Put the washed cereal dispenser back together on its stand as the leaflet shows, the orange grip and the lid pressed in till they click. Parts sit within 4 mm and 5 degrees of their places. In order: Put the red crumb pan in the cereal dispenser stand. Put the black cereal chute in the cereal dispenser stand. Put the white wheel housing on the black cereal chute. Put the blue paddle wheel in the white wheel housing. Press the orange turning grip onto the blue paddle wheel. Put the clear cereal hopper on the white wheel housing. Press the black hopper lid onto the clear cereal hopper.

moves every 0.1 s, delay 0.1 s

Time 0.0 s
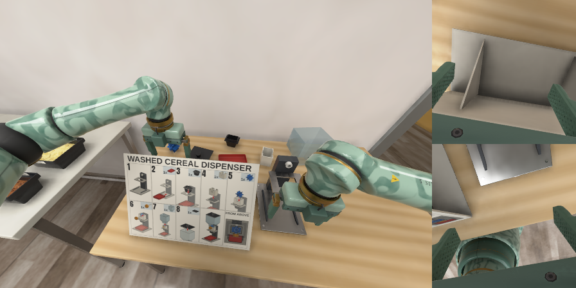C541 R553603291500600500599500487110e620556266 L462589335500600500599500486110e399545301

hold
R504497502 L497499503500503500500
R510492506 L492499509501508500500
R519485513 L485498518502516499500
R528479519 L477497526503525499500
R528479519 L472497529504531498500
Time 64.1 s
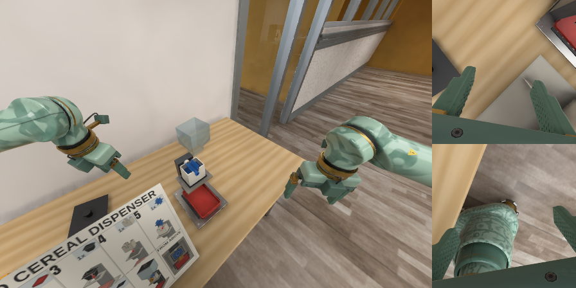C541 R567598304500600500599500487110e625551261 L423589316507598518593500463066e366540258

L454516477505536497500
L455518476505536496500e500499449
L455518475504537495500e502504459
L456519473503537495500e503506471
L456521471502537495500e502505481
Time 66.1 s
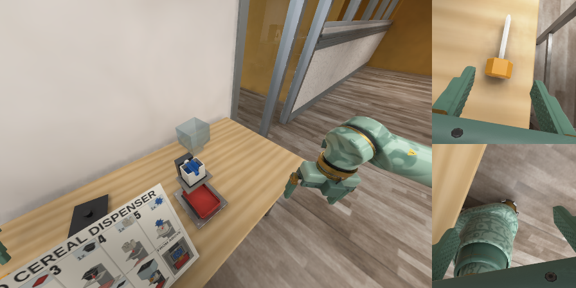C541 R567599304500600500599500487110e625551261 L342632266532585458420500440066e363545244

L502502499
L504507498
L506515496e500498507
L508522494500499500500e501500512
L509525492e502502512
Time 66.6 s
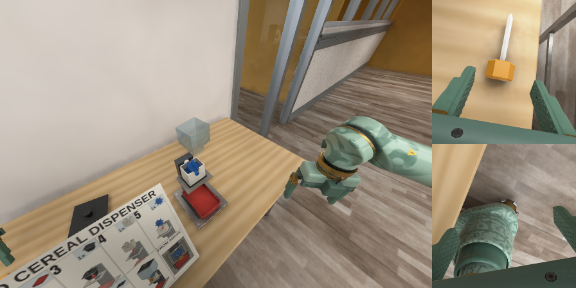C541 R567599304500600500599500487110e625551261 L343636265532585458420500440066e363545245

L508524492500499501500
L505519494
L502511496
L501505498
L501502499
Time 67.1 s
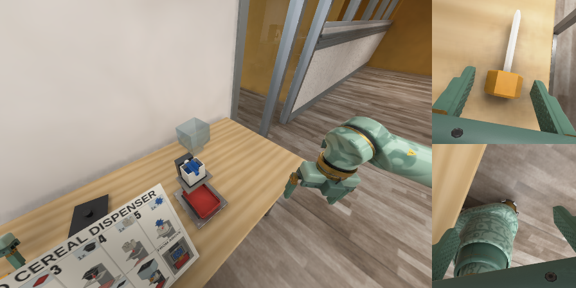C541 R567599304500600500599500487110e625551261 L347647262532585458421499438066e364547251

L501501499500500500460
L500501499500500500460
L500500500500500500460
hold
hold
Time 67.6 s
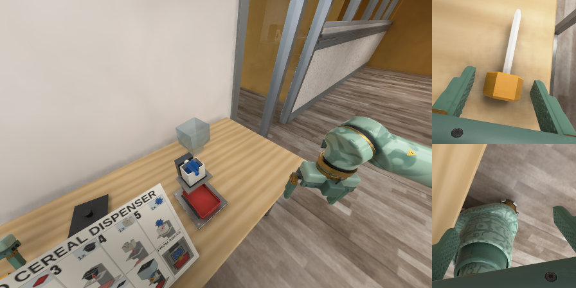C541 R567599304500600500599500487110e625551261 L347648261532585458421499438066e365547252

hold
L500500500501500500460
L500500500501500500490
L500500500500500500490
L500500499500500500490
